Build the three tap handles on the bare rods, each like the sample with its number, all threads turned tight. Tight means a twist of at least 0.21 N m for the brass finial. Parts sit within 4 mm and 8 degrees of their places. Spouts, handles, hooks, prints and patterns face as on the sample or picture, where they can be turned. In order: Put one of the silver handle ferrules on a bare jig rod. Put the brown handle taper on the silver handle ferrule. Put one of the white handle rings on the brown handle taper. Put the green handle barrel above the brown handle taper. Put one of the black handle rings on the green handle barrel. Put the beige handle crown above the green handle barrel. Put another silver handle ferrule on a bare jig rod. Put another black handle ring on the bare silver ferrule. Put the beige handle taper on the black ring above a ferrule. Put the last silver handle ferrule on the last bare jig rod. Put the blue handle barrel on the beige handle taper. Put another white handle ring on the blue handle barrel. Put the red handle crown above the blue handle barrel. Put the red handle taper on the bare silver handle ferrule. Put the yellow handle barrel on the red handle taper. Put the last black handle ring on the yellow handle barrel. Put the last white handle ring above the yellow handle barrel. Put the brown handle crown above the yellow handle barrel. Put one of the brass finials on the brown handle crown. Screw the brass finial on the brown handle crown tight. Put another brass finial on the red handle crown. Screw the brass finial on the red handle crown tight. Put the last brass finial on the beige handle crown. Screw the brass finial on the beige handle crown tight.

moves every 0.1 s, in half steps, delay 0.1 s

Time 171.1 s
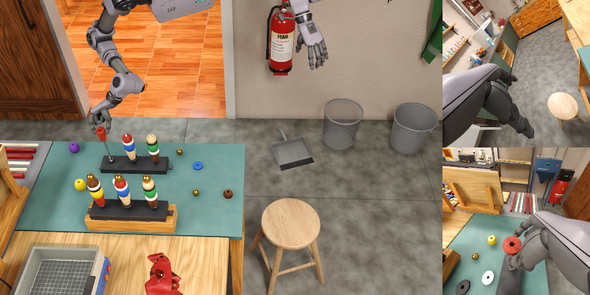C547 R362820566496586450403509522020t514522624i522569625m505544563r488543556l472540551e355768658 L568764604500600500455500589096t515512623i526395624m505394625r484394622l460398603e577724705

R500574500
R500572500
R500572500
R500568500
R500560500
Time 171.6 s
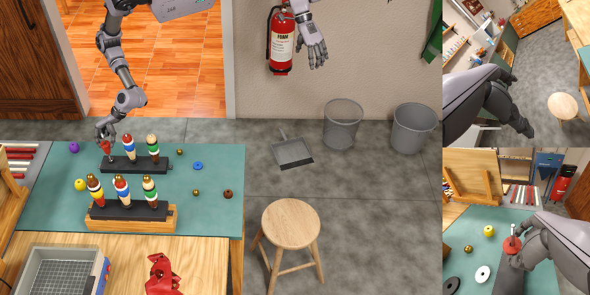C547 R362840566496586449403509522020t514522624i522569625m505544563r488543556l472540551e363773658 L568764604500600500455500589096t515512623i526395624m505394625r484394622l460398603e578724705

R498542500
R500528500
hold
R500502500t504514497
hold
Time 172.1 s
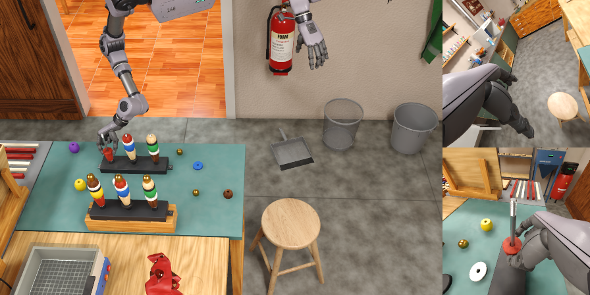C547 R362848566496586449403509522020t514522624i522569625m505544563r488543556l472540551e367775657 L568764604500600500455500589096t515512623i526395624m505394625r484394622l460398603e578724705

hold
R505492522t502511498i499490497
R508486542500498500500t500504499i499496499
R501482552502492500500t499500500i500499500
R488476541500482500500t498495501i500505501
